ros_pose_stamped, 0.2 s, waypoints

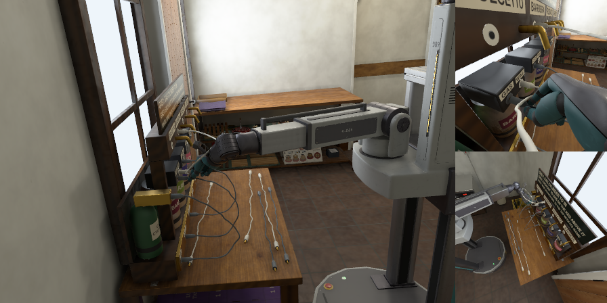R 787 104 293, 63 4 -78, 7 -100 0, 0, tips 17 45 121, 16 60 121, 6 38 86, -8 31 76, -18 31 68. Base. Camera 621 1229 798, 2 -94 -34, -100 1 -8
pose: {position: {x: 0.7874, y: 0.1038, z: 0.2927}, orientation: {x: -0.942, y: -0.034, z: -0.333, w: 0.010}}
gripper: {position: 0.0000}
thumb: {thumb_x: 0.0165, thumb_y: 0.0451, thumb_z: 0.1214}
index: {index_x: 0.0161, index_y: 0.0595, index_z: 0.1215}
middle: {middle_x: 0.0062, middle_y: 0.0376, middle_z: 0.0858}
ring: {ring_x: -0.0085, ring_y: 0.0306, ring_z: 0.0759}
little: {little_x: -0.0178, little_y: 0.0315, little_z: 0.0676}
base: {forward: 0.0000, left: 0.0000, turn_left: 0.000}

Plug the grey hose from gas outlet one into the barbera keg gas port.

pose: {position: {x: 0.7878, y: 0.1039, z: 0.2929}, orientation: {x: -0.942, y: -0.034, z: -0.333, w: 0.011}}
thumb: {thumb_x: 0.0188, thumb_y: 0.0706, thumb_z: 0.1070}
index: {index_x: 0.0199, index_y: 0.0375, index_z: 0.1133}
middle: {middle_x: 0.0065, middle_y: 0.0356, middle_z: 0.0825}
ring: {ring_x: -0.0085, ring_y: 0.0296, ring_z: 0.0720}
little: {little_x: -0.0157, little_y: 0.0310, little_z: 0.0637}
